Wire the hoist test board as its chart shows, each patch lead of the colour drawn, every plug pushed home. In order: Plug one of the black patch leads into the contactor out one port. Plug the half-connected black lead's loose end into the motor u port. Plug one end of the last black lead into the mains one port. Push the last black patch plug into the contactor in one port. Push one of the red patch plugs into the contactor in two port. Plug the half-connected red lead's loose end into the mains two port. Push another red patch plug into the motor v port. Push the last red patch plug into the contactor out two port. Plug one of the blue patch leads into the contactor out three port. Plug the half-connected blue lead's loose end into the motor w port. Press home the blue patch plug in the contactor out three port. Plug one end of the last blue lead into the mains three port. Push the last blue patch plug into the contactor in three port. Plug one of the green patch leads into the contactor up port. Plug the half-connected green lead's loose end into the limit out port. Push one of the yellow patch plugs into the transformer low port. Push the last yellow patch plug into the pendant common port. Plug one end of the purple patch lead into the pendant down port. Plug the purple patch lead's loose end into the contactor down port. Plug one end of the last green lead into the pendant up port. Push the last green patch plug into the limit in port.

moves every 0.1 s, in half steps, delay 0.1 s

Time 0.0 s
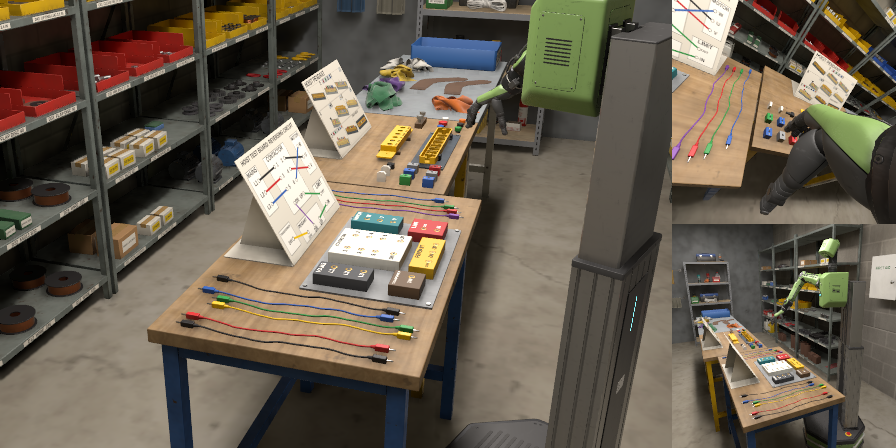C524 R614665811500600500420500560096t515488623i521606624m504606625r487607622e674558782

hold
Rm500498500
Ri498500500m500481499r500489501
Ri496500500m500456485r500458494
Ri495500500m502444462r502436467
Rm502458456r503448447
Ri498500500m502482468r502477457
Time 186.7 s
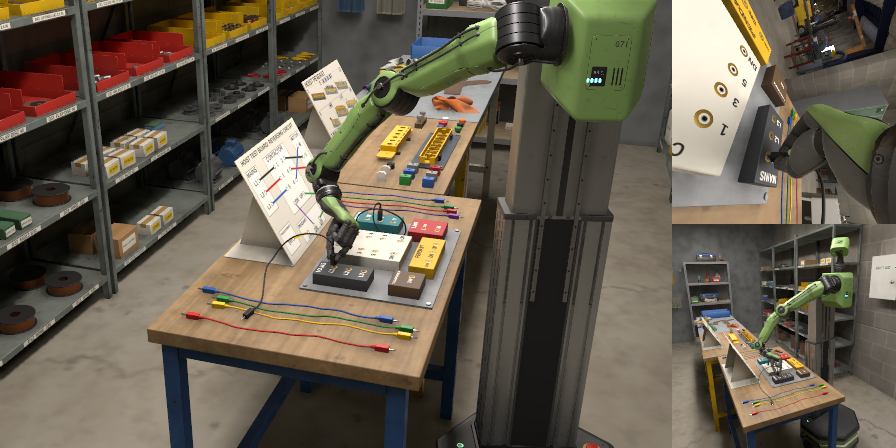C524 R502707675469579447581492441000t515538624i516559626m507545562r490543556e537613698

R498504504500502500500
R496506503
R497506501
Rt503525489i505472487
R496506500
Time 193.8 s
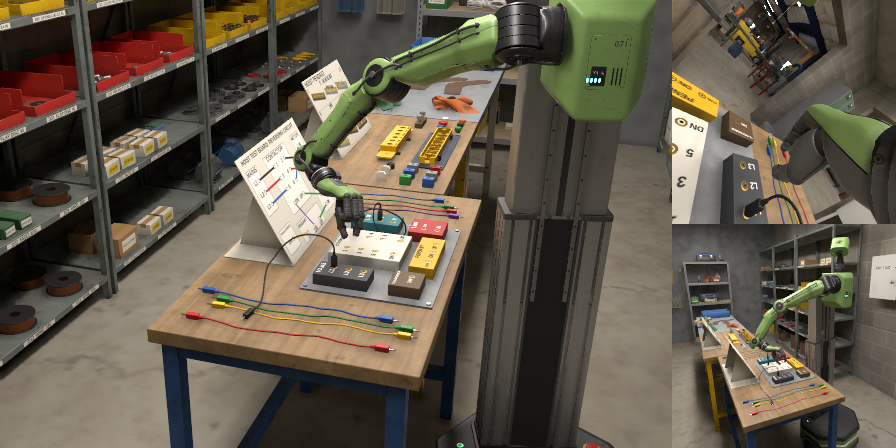C524 R512692669513587452563455437013t515527625i515567625m507543574r490541566e531606696

R496512402514516473500
R497508400515516471500
R498504398515516471500
R499500396515516471500
R500496394515518471500
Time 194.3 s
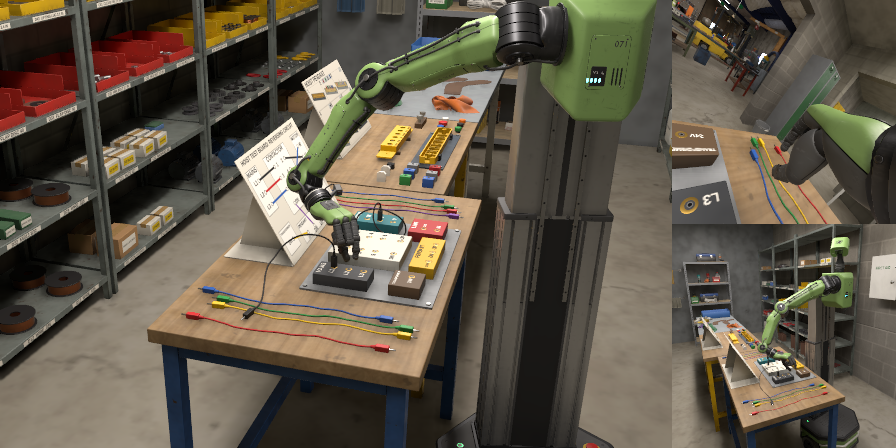C524 R512694642529587461541451423013t515527625i515567625m507543574r490541566e526607687

R502490395514518473500
R503482396514518473500
R505478397514518473500
R505476402514520473500
R504474412512518477500
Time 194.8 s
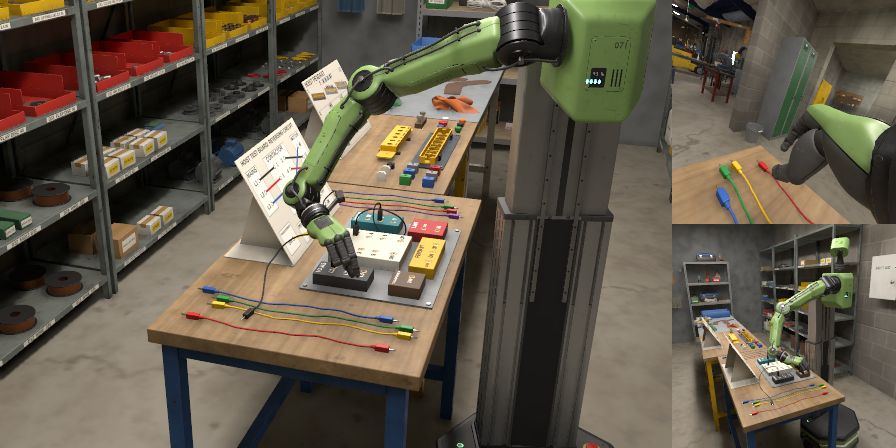C524 R513689615545582466515455412013t515527625i515567625m507543574r490541566e522607679

R505476428509514482500
R505480446505510487500
R503488463503508490500
R501494480501504494500
hold
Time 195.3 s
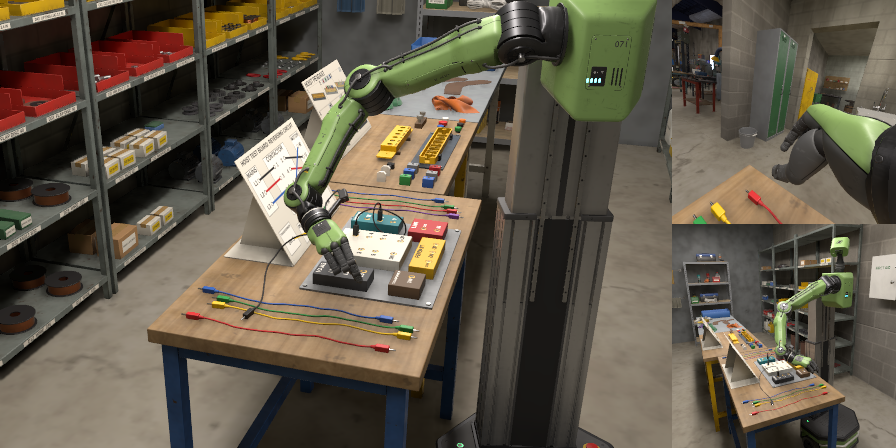C524 R515684603552578466502459409013t515527625i515567625m507543574r490541566e521606675

R500500500500500500500
hold
B501500500
B508500499
B520500499
B535500500
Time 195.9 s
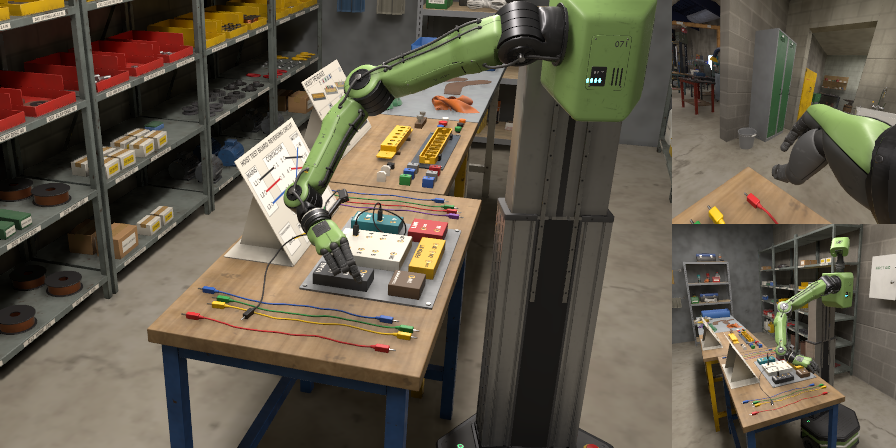C524 R514684600552578466502459409013t515527625i515567625m507543574r490541566e521606671

B547500501
B556500500
B561500500
B562500500
B558500500
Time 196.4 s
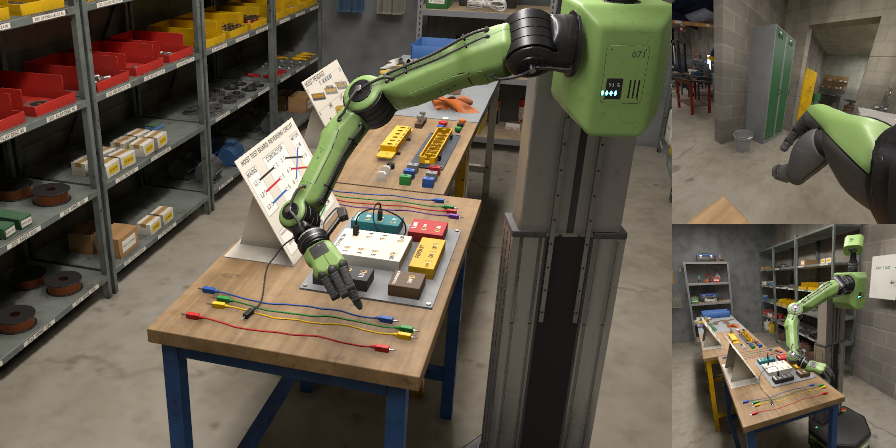C524 R514684570552579466502459409013t515527625i515567625m507543574r490541566e520606643

B550500499
B539500499
B526500500
hold
B502500494
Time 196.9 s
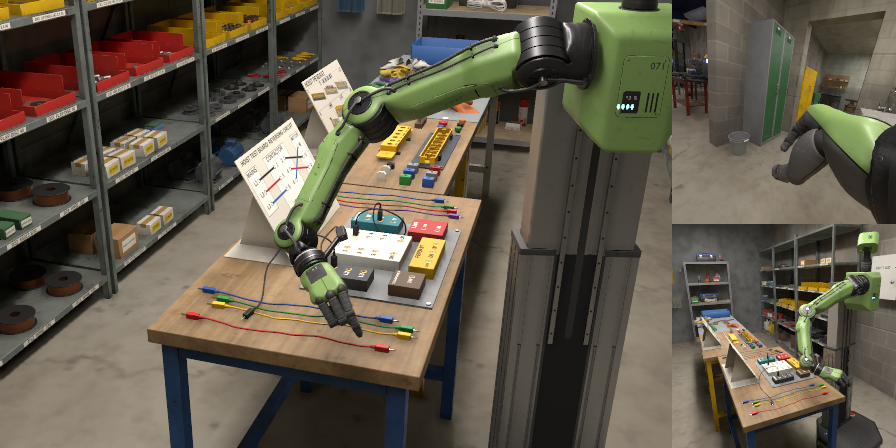C524 R513685552552579466502459409013t515527625i515567625m507543574r490541566e520606625

B499500484
B499500471
B499500460
R498502499 B500500450
R499500502 B501500441
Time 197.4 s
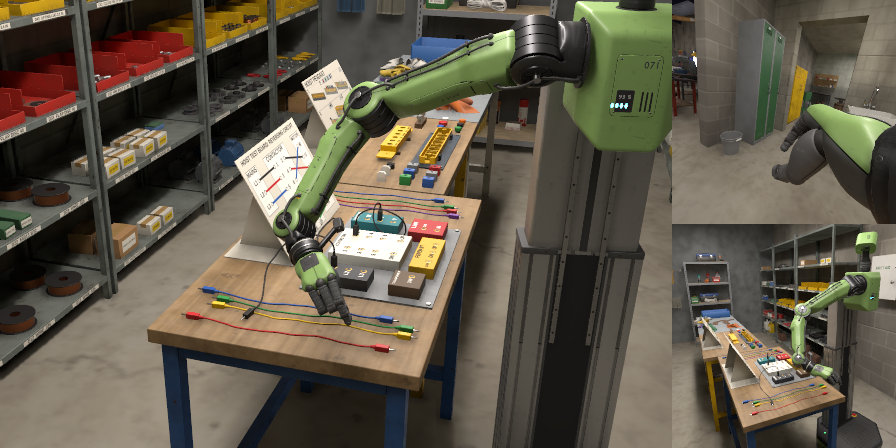C524 R507684567548579461492459409013t515527625i515567625m507543574r490541566e521606638

B500500433
R501500503 B500500426
B500500422
R500500502 B500500420
B500500418
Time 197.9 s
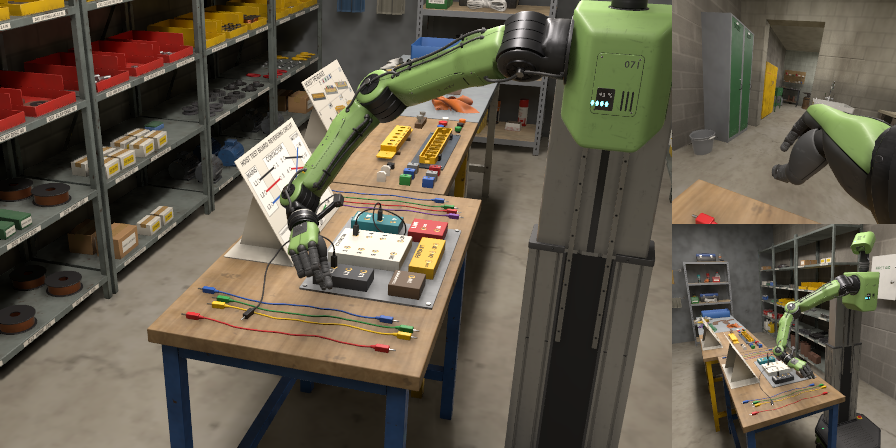C524 R497684604535579449468459415013t515527625i515567625m507543574r490541566e530606668

B500500419
B500500422
B500500427
B500500433
B500500440
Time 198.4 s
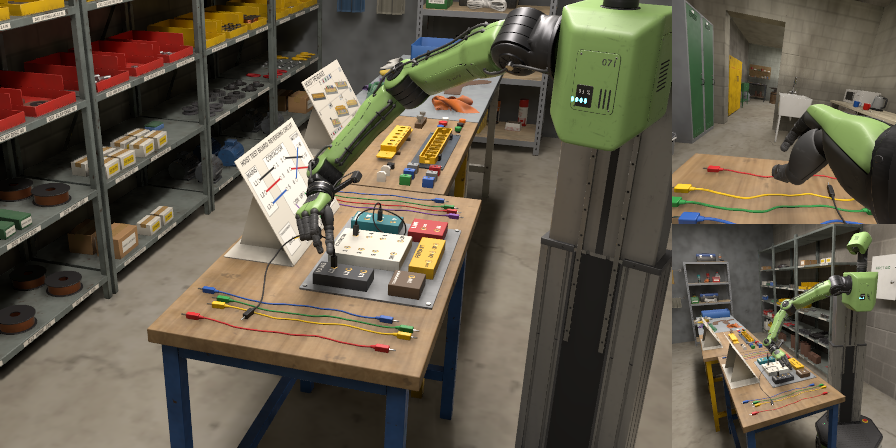C524 R498684643520578441446459427013t515527625i515567625m507543574r490541566e547606696

B500500449
R501500498 B500500460
R499500496 B500500471
R499500496 B500500482
hold
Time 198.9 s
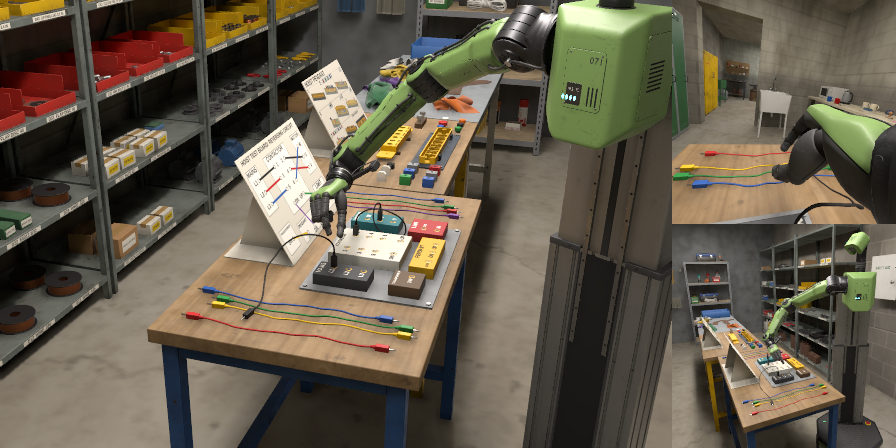C524 R503684661512578439436459435013t515527625i515567625m507543574r490541566e559606707

R499498496
hold
hold
hold
hold
R500506500
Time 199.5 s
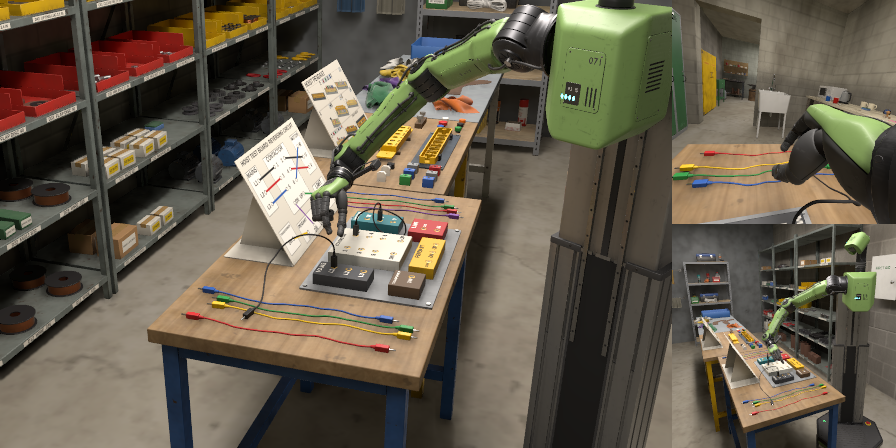C524 R503684661512578439436459435013t515527625i515567625m507543574r490541566e558606707

R500516500e500516500
R500524500e500524500
R500520500e500520500
hold
hold
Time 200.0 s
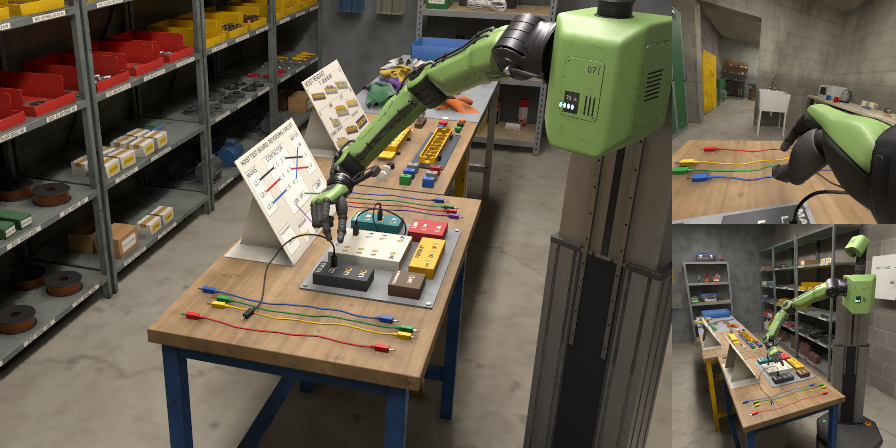C524 R502688661512578439436459435013t515527625i515567625m507543574r490541566e558610707

hold
hold
hold
R490500495497506499500
R478498491495510497500
R470498487494516496500
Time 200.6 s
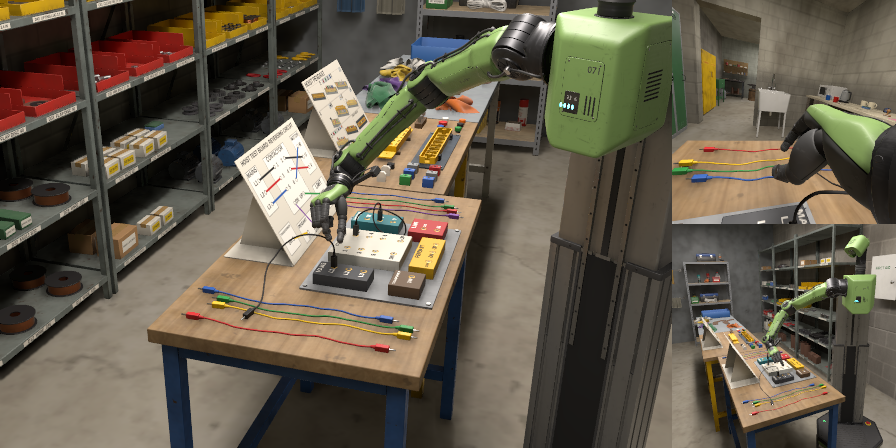C524 R501688660511578438435459437013t515527625i515567625m507543574r490541566e558611706

R465500484491518492500
R462502481491520492500
R460504482491522492500
R463504483491522492500
R467506484490522491500
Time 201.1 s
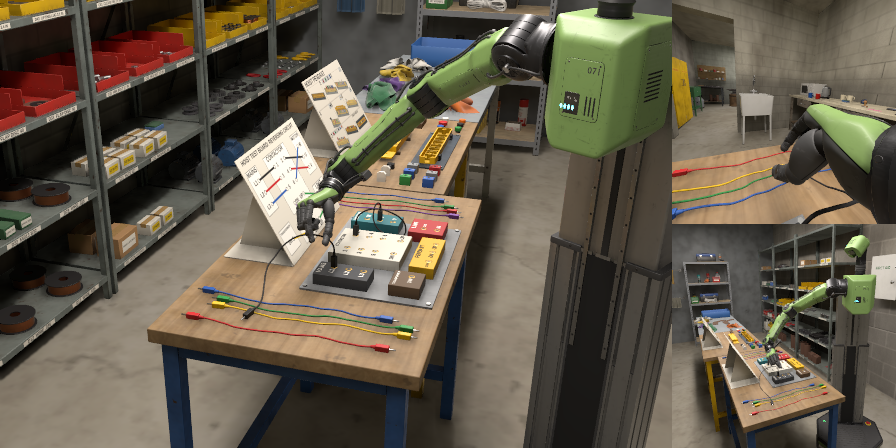C524 R491688656505572431422459452013t515527625i515567625m507543574r490541566e558617703

R471508484493520492500
R475512487495520491500
R475512489497520491500
R475514489497520491500
R474512486497520491500
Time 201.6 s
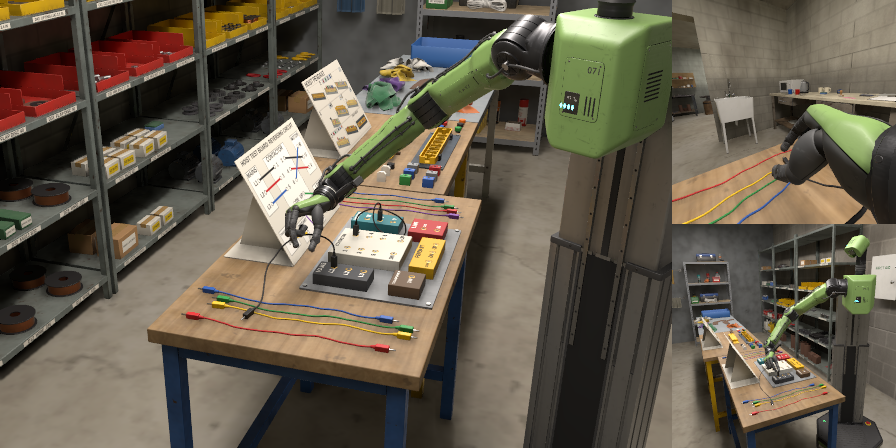C524 R484690652499568427412464469013t515527625i515567625m507543574r490541566e559622700

R472512486496522489500
R471510484494522487500
R471510484492524488500
R470510485492524488500
R467508484491526486500
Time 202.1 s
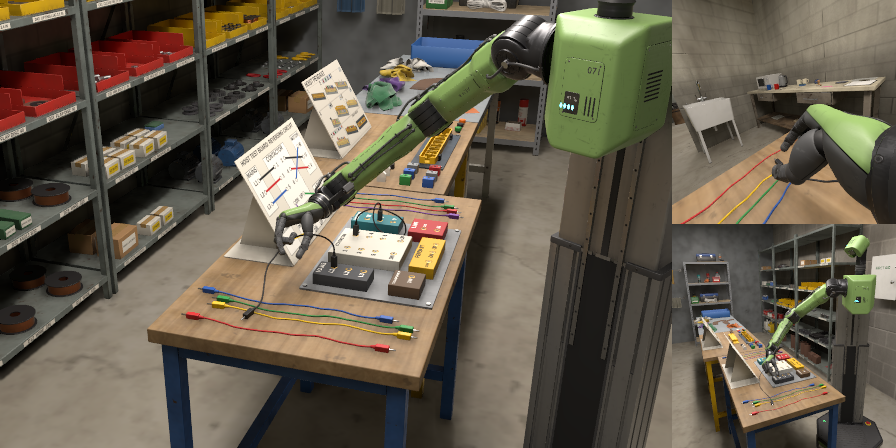C524 R476693648491564424404473489013t515527625i515567625m507543574r490541566e559626696

R467508484491526486500
R467508484491526486500
R470510485492526488500
R470512487492526488500
R472518486492526490500
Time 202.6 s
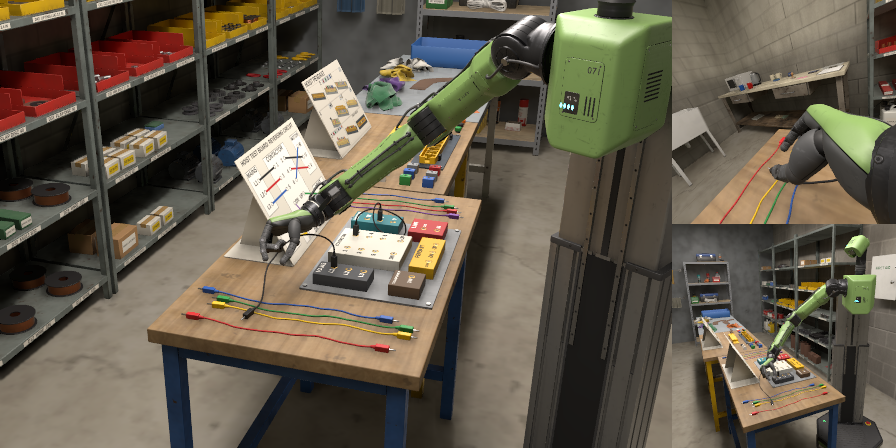C524 R467695644481559422402486513013t515527625i515567625m507543574r490541566e558631691

R474524486492526490500
R477530487495524491500
R480536484496522493500
R485540482497518492500
R492538482500516494500
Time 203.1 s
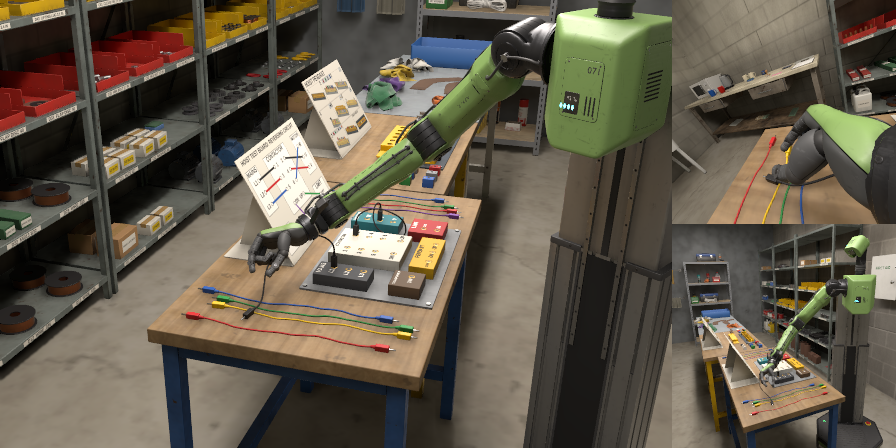C524 R461703641470557423406495534013t515527625i515567625m507543574r490541566e558638681

R495532485503510495500
R497524486501506497500
R499514492
hold
hold
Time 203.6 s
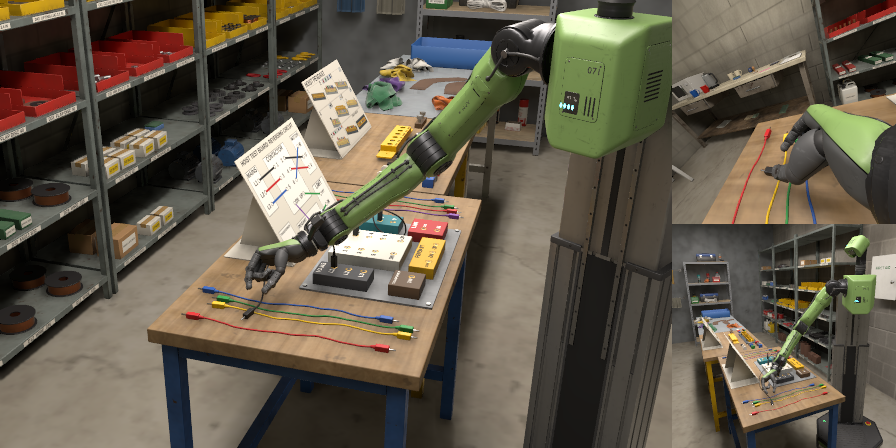C524 R460709638466558426408498540013t515527625i515567625m507543574r490541566e557642675

hold
hold
R497500499501502497500
R497504499503504497500
R497506499505504496500
R498508501507504496500
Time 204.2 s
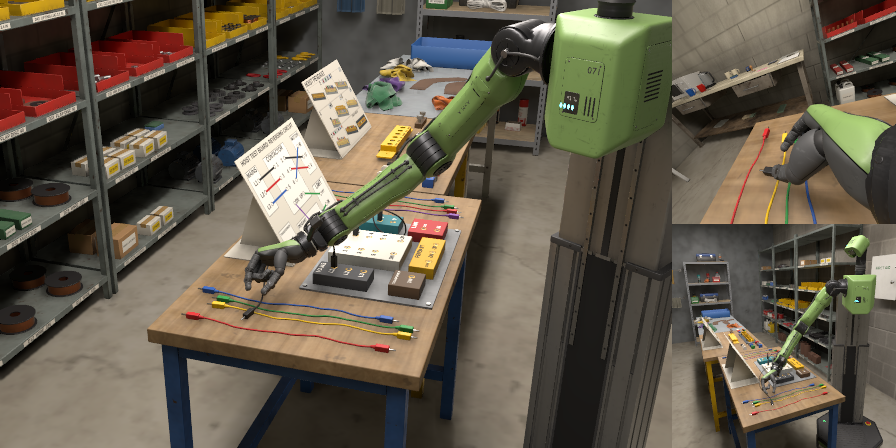C524 R460710638466560428409499542013t515527625i515567625m507543574r490541566e557642675

R498510501507506496500
R497510499507506496500
R499512498506506494500
R499512498506506494500
R499512496506506494500
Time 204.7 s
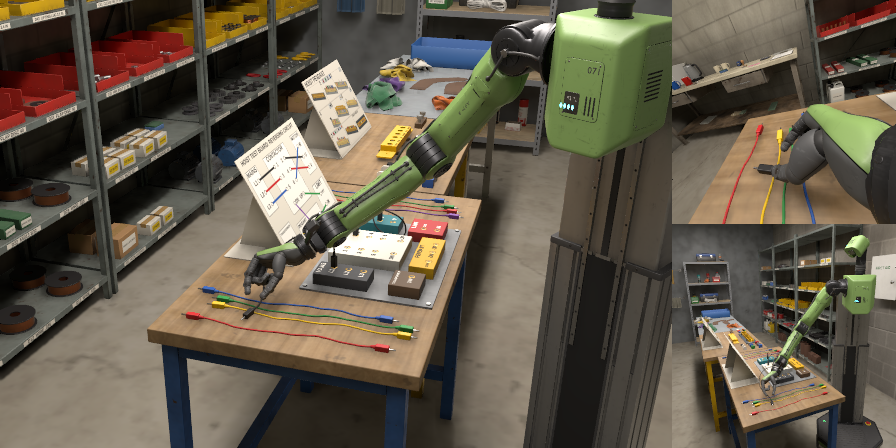C524 R459713638465566433412501547013t515527625i515567625m507543574r490541566e557643673

R498510494509506495500
R497508492507504496500
R497508491507504496500
R498506488505504496500
R497504486503504497500
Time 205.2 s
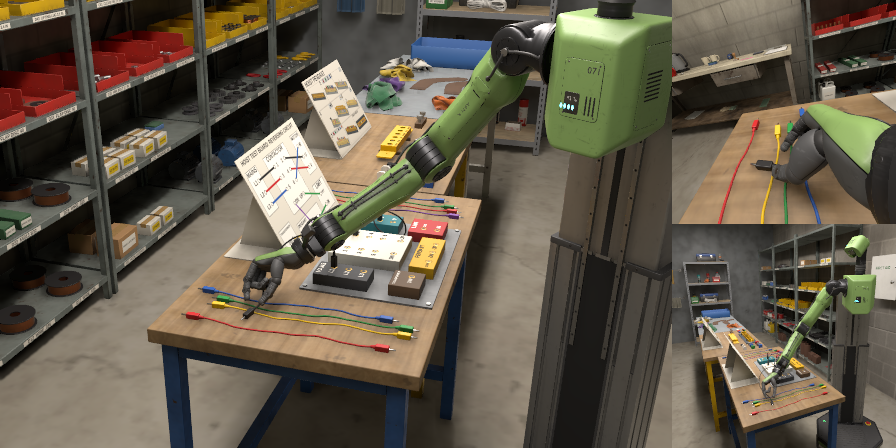C524 R458716636466571439414502550013t515527625i515567625m507543574r490541566e556644670

R496502482503502497500
R496500480
R495496479
R494494477501498502500
R493496479
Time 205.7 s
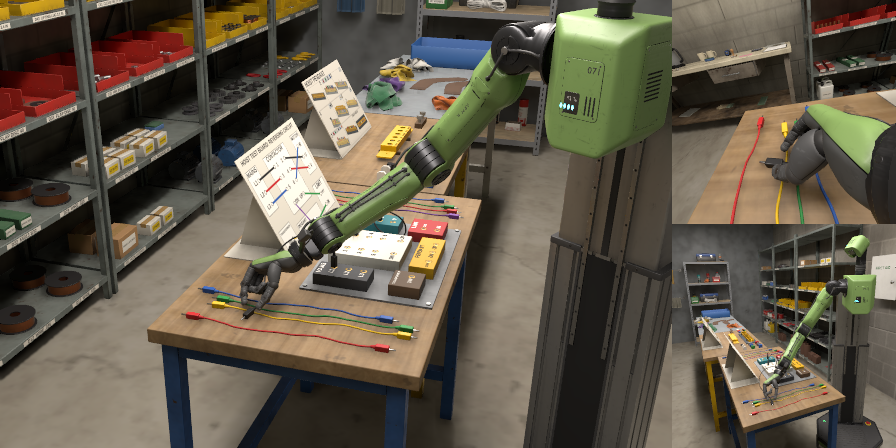C524 R457716631466572440414502551013t515527625i515567625m507543574r490541566e555645667

R496502487
R498508494
R499510498500500500500
R500510500
R501510502
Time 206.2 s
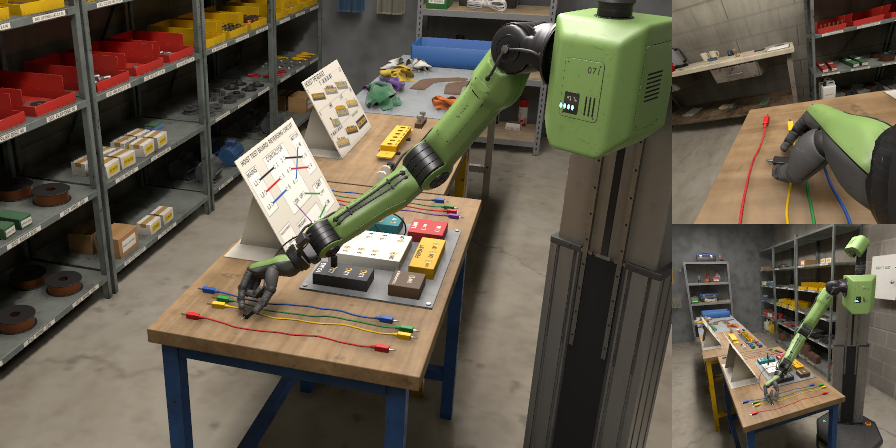C524 R456717629466573440414502550013t515527625i515567625m507543574r490541566e554645663

R501510502
R501508502
R500506500
R500506500
R500504500
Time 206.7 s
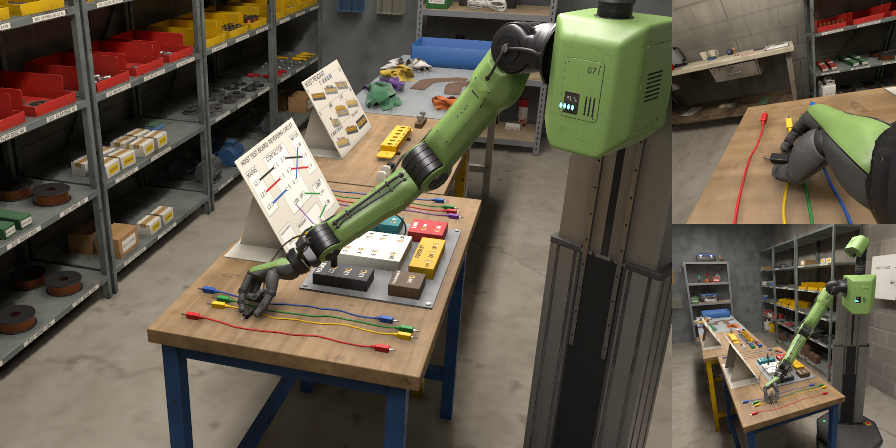C524 R456720629466572440414502550013t515527625i515567625m507543574r490541566e553645661

hold
R500502500
Rt500505500i500496500
Rt500506500i500495500
Ri500495500
Rt500506500i501494500
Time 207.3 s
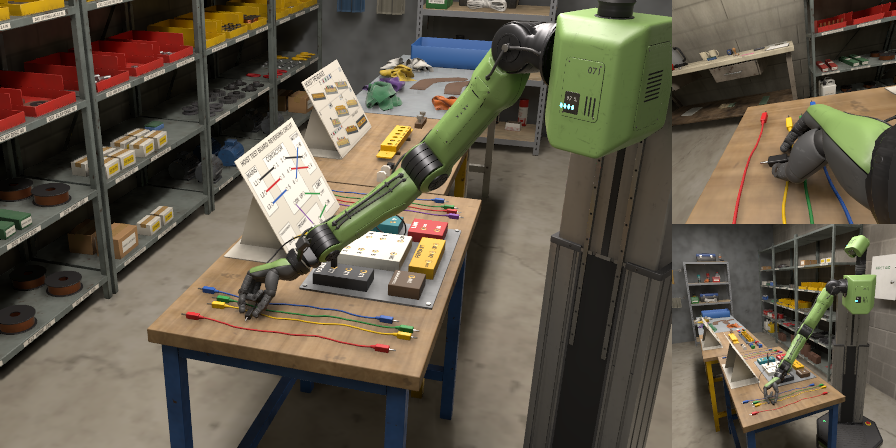C524 R456720629466572440414502550007t515531625i515564626m507543574r490541566e553645661

Rt500505500i501494500
Rt499505500i500494500
Rt499506498i500494498
Rt501514495i502486495m500500498r500500498
Rt502522491i504479491m500500497r500500497
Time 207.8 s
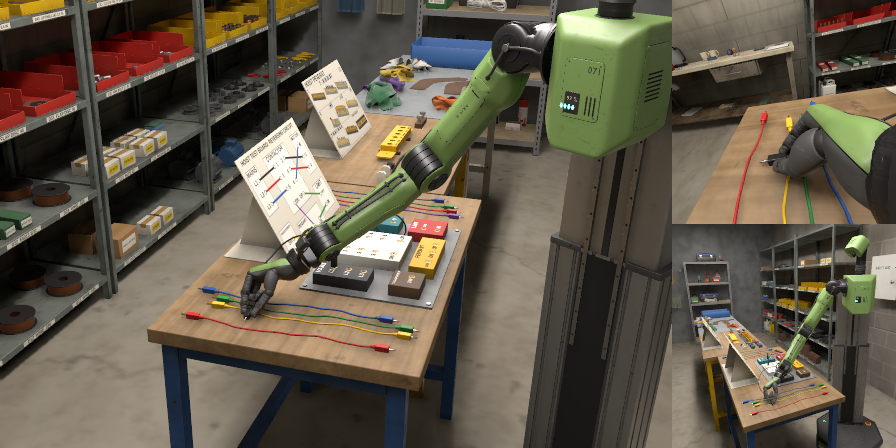C524 R456720629466572440414502550002t516534625i516559626m507543574r490541566e553645661

Rt502524490i504479490
Rt500516494i502486494m500500497r500500497
R500498500t500509497i501491497m500500497r500500497
Rt499509497m500500497
R500494500m500500497r500500497
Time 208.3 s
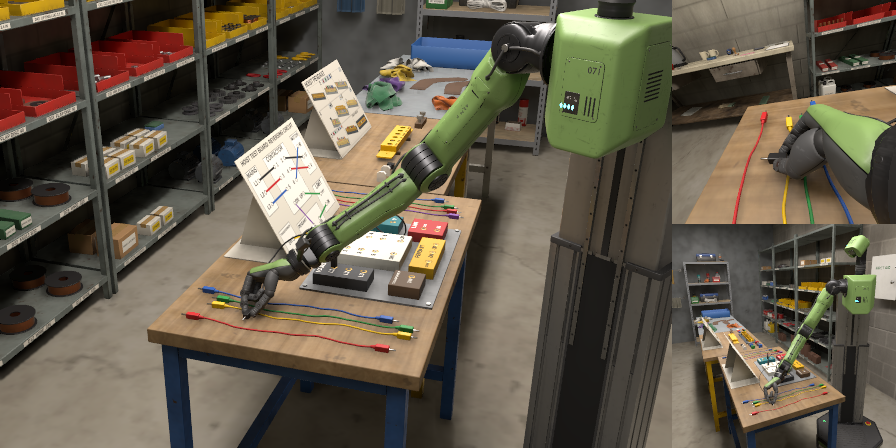C524 R456720629466573440414502550001t516535624i516559625m507544569r490541561e553645661

R499492498t500510497m500500497
R500490500
R500488500m500500497r500501498
R501486502
R501486502498500501500
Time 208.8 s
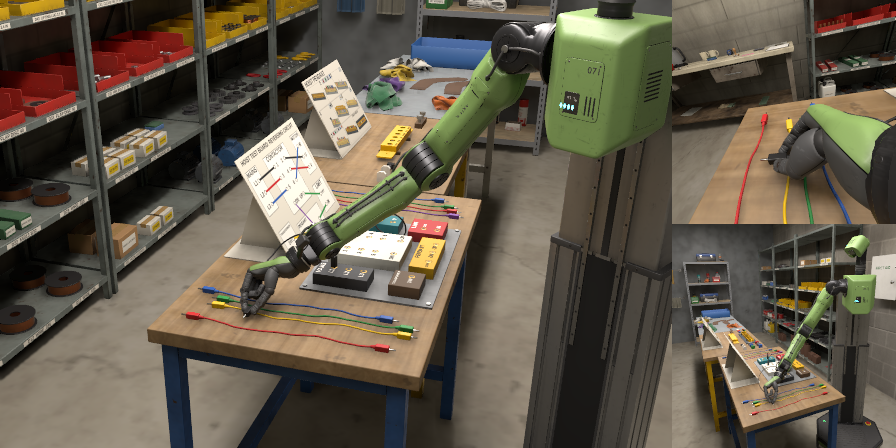C524 R456718629466573440414502550001t515535624i516559625m507544565r490541558e554645664

R503486503496500501500m500501498r500501499
R503486503
R501484504497498503500
R503484503497498503500
R504484505497498503500
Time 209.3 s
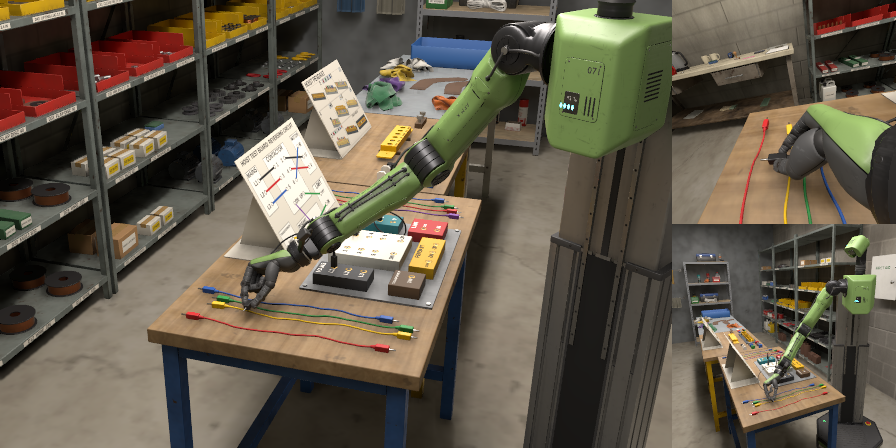C524 R457714630466571438413501550002t515535624i516559625m507545563r490542557e556644668

R503484508496498501500
R505484509495498504500
R504484507494498502500
R505482509495498504500
R503482509495496504500
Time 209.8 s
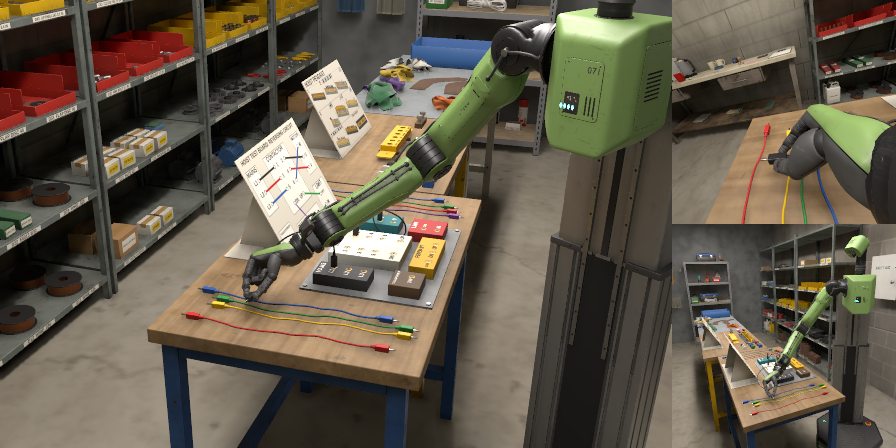C524 R458709632465567435413502549002t515535624i516559625m507545563r490542557e557642674

R505482509495496504500
R508484510494496502500
R507482508496496501500
R506486506496496501500
R503490503
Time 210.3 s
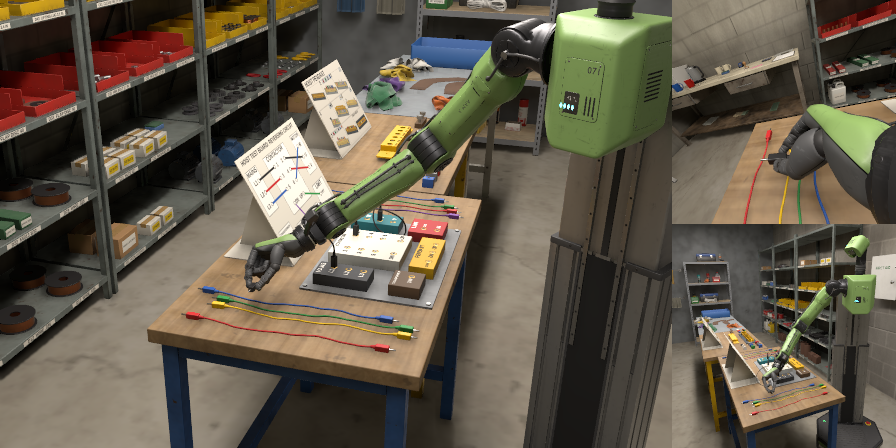C524 R459705634466564431411501545002t515535624i516559625m507545563r490542557e558640679

R503494503498498501500
hold
hold
R500498500
hold
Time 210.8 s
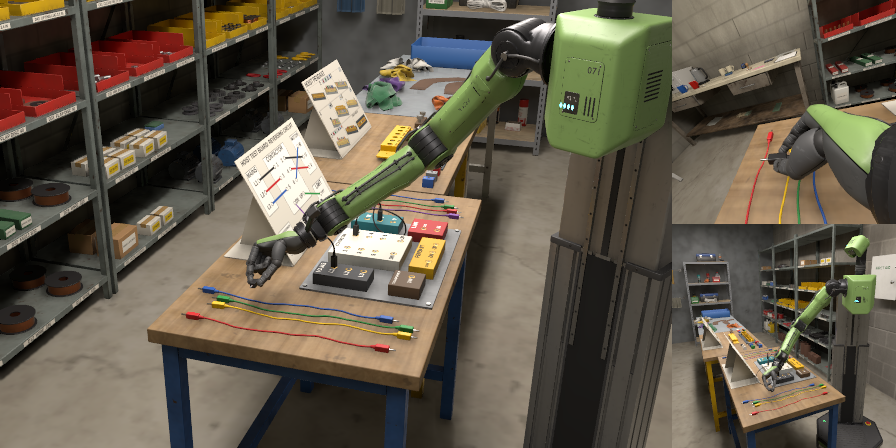C524 R460704635466563430410501544002t515535624i516559625m507545563r490542557e558639680

R500498500t502510497i501491497r500501499
R499494503503496503500
R498488507506492506500
R499482511510488509500
R501478515512484511500
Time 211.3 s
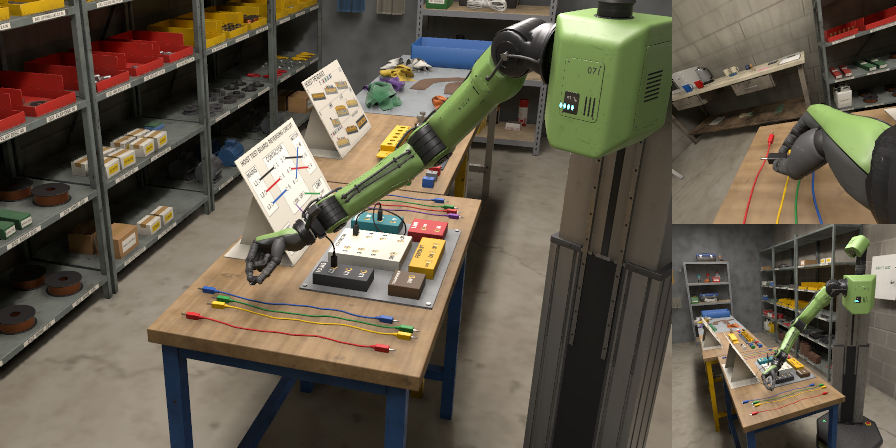C524 R459701636468564431408496539002t516535624i516559625m507545563r490543556e558637683

R501476515513482513500
R503474514515480512500
R504474511515478514500
R503474509513478514500
R505476509513478513500
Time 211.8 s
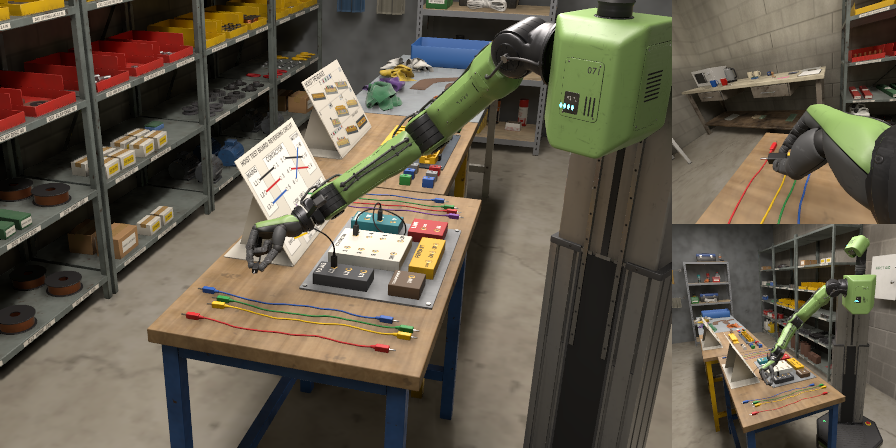C524 R460695640472569434404481520002t517535624i516559625m507545563r490543556e556632689

R505474509515478512500
R507476508515478512500
R508476506513478513500
R509476503513478513500
R509476503513478513500
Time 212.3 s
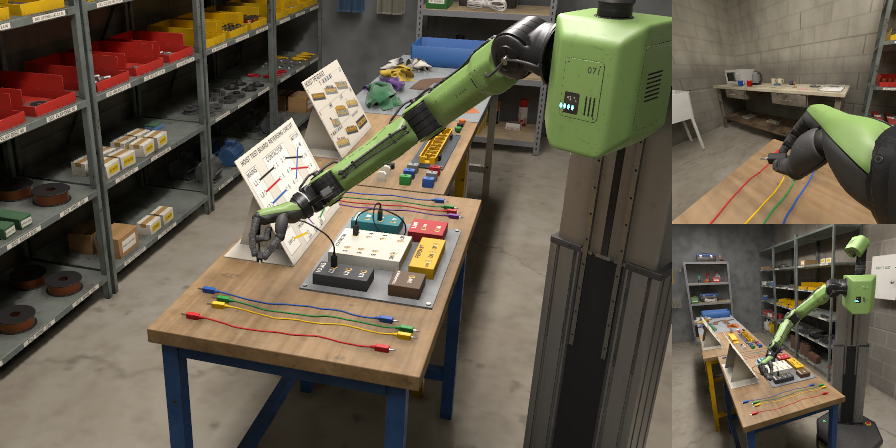C524 R462689642477575438405469498002t517535624i516559625m507545563r490543556e554625694

R509478503515478512500
R511478501513478513500
R515478499513476513500t500510497
R515478499512476511500
R515480499512476511500
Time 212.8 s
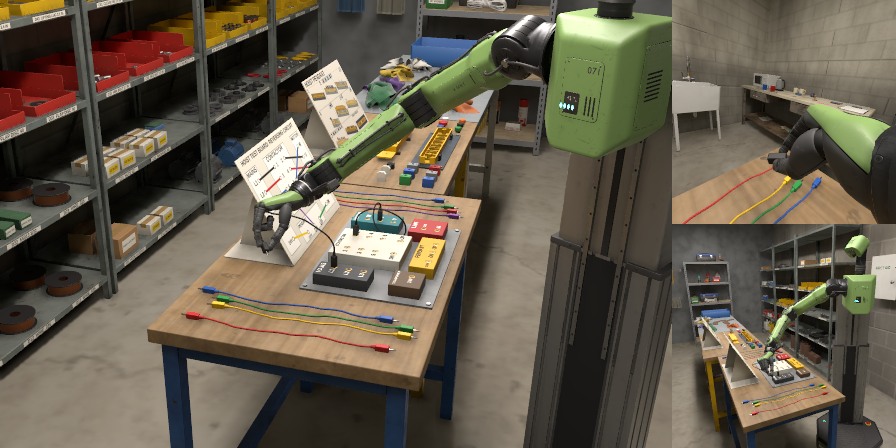C524 R465684642481580443412461474002t516535624i516559625m507545563r490543556e552618699

R514480497512476511500
R516480497512476511500
R518480496510476511500
R518482496510476511500
R519482494510476511500
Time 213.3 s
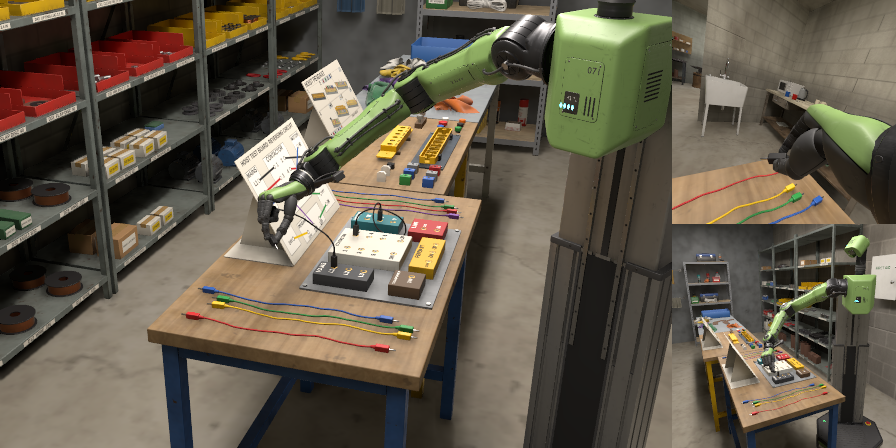C524 R469679642484584448424456452002t516535624i516559625m507545563r490543556e550610701

R521482493510476511500
R521484495510474509500
R521486495510474509500
R521486493510476509500
R521486493507478508500
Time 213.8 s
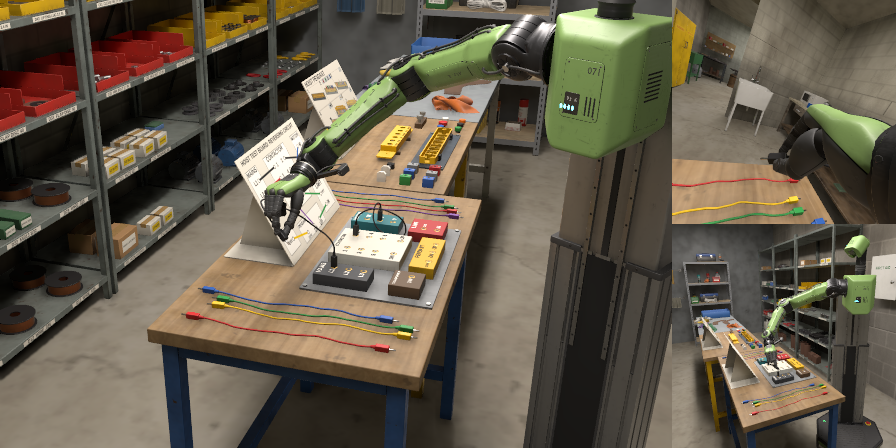C524 R474675640488587452442455433002t516535624i516559625m507545563r490543556e547603703

R519488494504482507500
R513492496503486503500
R509494497503490503500
R504498499503494501500
hold
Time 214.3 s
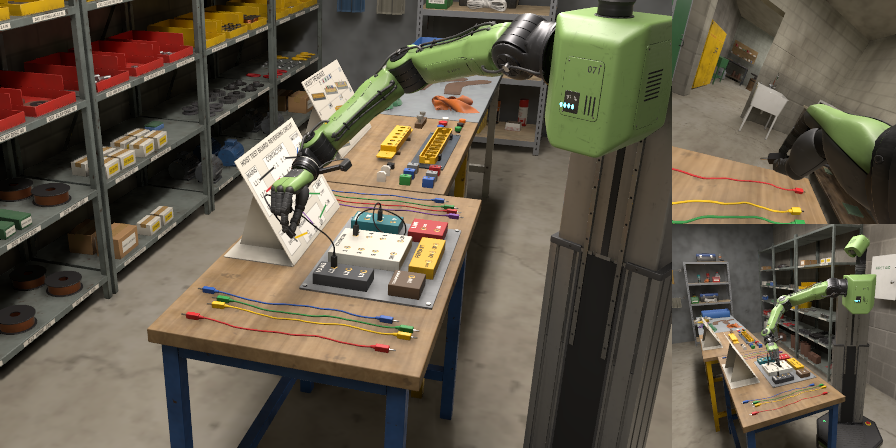C524 R478673639490588454452455425002t516535624i516559625m507545563r490543556e545600703

hold
Rt499510497
hold
B499500499
B492500496
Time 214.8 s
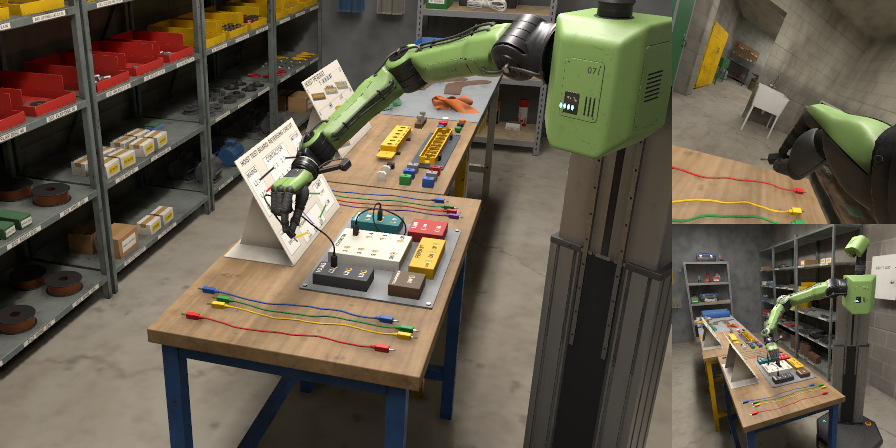C524 R478673639490588454452455425002t515535624i516559625m507545563r490543556e545599703

B478500490
B463501483
B451501477
R510494509 B444501474
B440501473
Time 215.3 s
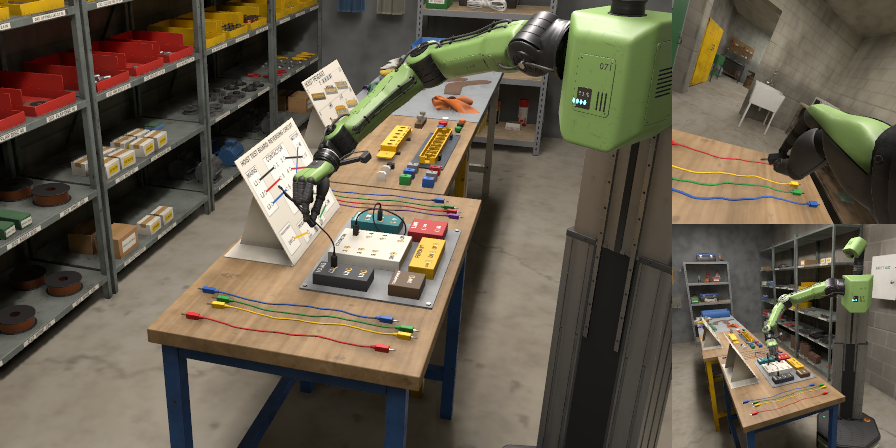C524 R494673663487588455447455428002t515535624i516559625m507545563r490543556e565599722

B443501473
B450501476
R499500498 B461501482
B475501489
hold
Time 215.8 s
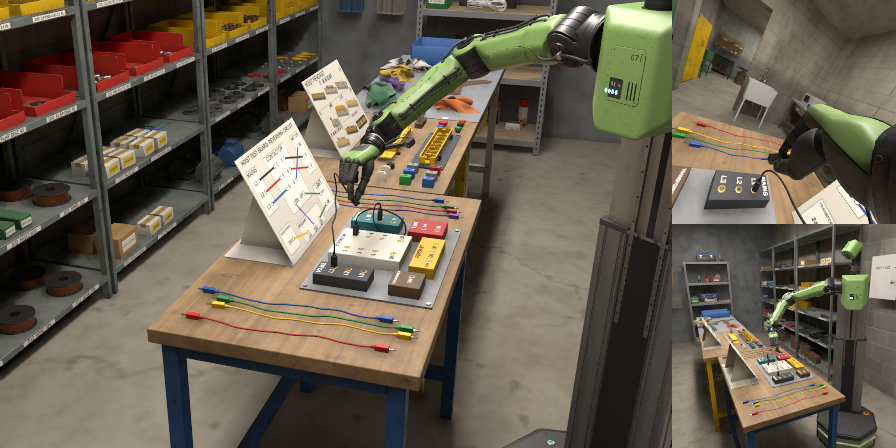C524 R516673690483588455442455433002t515535624i516559625m507545563r490543556e591600743

R494502492
hold
hold
hold
hold
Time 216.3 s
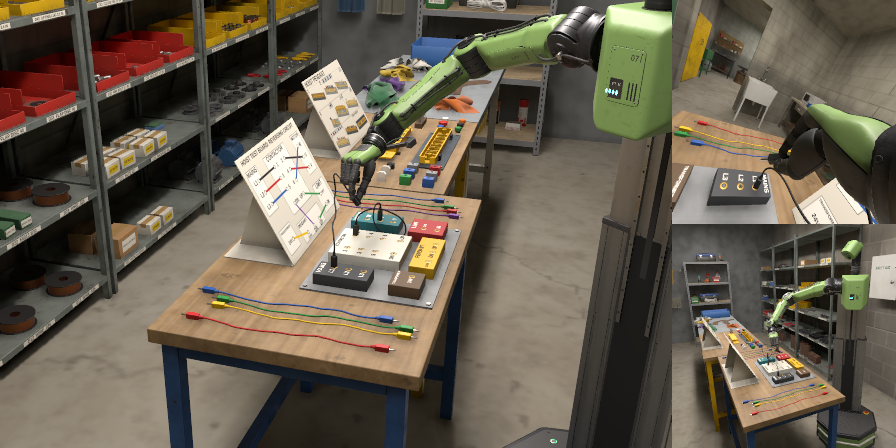C524 R515673689484588456442455432002t515535624i516559625m507545563r490543556e591599742

hold
hold
hold
hold
hold
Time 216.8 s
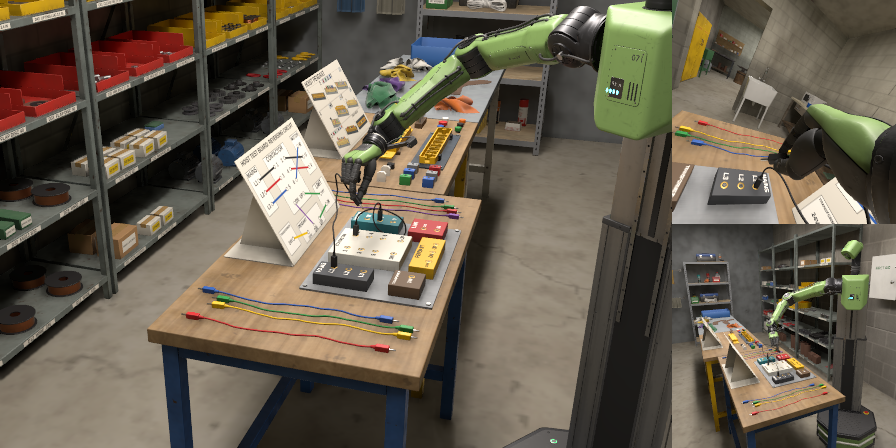C524 R515673689484588456442455432002t515535624i516559625m507545563r490543556e591599742

R502500504504496503500
R502502508508492507500
R504504513510488511500
R508508516513486513500t501511497
R508508516514484515500
